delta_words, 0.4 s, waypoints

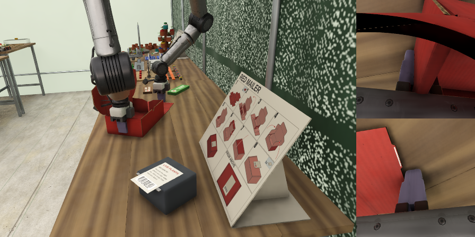R -108 465 1373, 0 100 -1, 31 1 95, 0. L -237 448 975, 0 100 0, 31 0 95, 9. Base. Camera 1277, -2 39 92, 100 4 0

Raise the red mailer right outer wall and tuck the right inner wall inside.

R left 3 near 9 L right 1 down 9 near 1 tipaway 0 close 9 B500500500
